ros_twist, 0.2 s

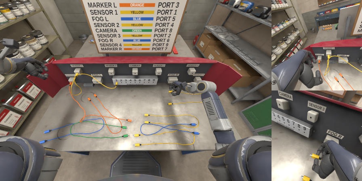R 524 -257 876, -3 37 -93, 100 9 1, 2, tips 18 34 106, 19 58 108, 6 44 63, -10 42 56, -22 42 51. L 473 445 1103, 19 -32 -93, -87 -50 -1, 15, tips 17 -26 106, 17 -68 108, 6 -43 74, -10 -40 66, -21 -39 60. Base. Head 0 52. Camera 108 1 1435, 61 0 -79, 0 -100 0

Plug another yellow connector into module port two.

right_twist: {linear: {x: -0.001, y: 0.073, z: 0.019}, angular: {x: 0.04, y: 0.18, z: -0.35}}
right_gripper: {position: 0.000}
right_thumb: {thumb_x: 0.000, thumb_y: 0.000, thumb_z: 0.000}
right_index: {index_x: 0.000, index_y: 0.000, index_z: 0.000}
right_middle: {middle_x: 0.000, middle_y: 0.000, middle_z: 0.000}
right_ring: {ring_x: 0.000, ring_y: 0.000, ring_z: 0.000}
right_little: {little_x: 0.000, little_y: 0.000, little_z: 0.000}
left_twist: {linear: {x: 0.000, y: -0.002, z: 0.001}, angular: {x: 0.00, y: 0.00, z: 0.00}}
left_gripper: {position: 0.015}
left_thumb: {thumb_x: 0.000, thumb_y: 0.000, thumb_z: 0.000}
left_index: {index_x: 0.000, index_y: 0.000, index_z: 0.000}
left_middle: {middle_x: 0.000, middle_y: 0.000, middle_z: 0.000}
left_ring: {ring_x: 0.000, ring_y: 0.000, ring_z: 0.000}
left_little: {little_x: 0.000, little_y: 0.000, little_z: 0.000}
cmd_vel: {linear: {x: 0.000, y: 0.000}, angular: {z: 0.00}}
head: {pan: 0.00, tilt: 0.00}
